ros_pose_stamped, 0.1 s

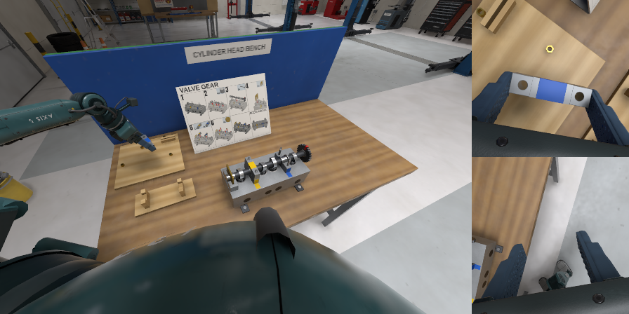R 376 -418 389, 28 -15 -95, -51 -86 -1, 58. L 489 438 142, 30 -22 -93, -59 -81 0, 82. Base. Head 10 49. Camera 106 14 566, 65 12 -75, 18 -98 0
right_pose: {position: {x: 0.3763, y: -0.4176, z: 0.3891}, orientation: {x: 0.952, y: -0.261, z: 0.156, w: 0.037}}
right_gripper: {position: 0.0585}
left_pose: {position: {x: 0.4894, y: 0.4384, z: 0.1422}, orientation: {x: 0.933, y: -0.305, z: 0.180, w: 0.057}}
left_gripper: {position: 0.0815}
base: {forward: 0.0000, left: 0.0000, turn_left: 0.000}
head: {pan: 0.177, tilt: 0.849}

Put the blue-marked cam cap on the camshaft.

right_pose: {position: {x: 0.3763, y: -0.4177, z: 0.3891}, orientation: {x: 0.952, y: -0.261, z: 0.156, w: 0.037}}
left_pose: {position: {x: 0.4921, y: 0.3873, z: 0.1687}, orientation: {x: 0.926, y: -0.324, z: 0.181, w: 0.066}}
left_gripper: {position: 0.0720}
